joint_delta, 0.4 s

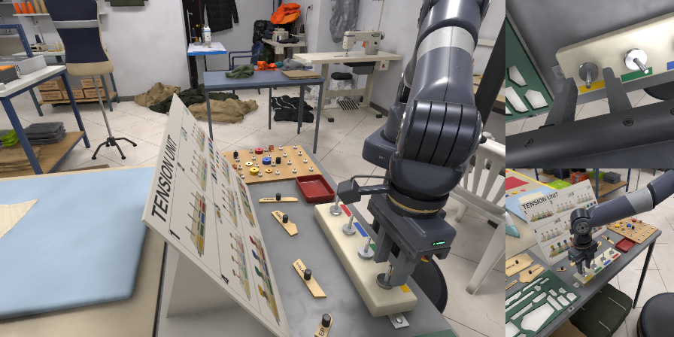R joints -13 61 45 0 74 52, 662 142 68, -1 -1 -100, -62 -78 1, 34. Torso joints 520. Base. Camera 1023 185 419, -64 -58 -50, -66 75 -2

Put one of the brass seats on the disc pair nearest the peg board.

R541413577499510459494 B500500500
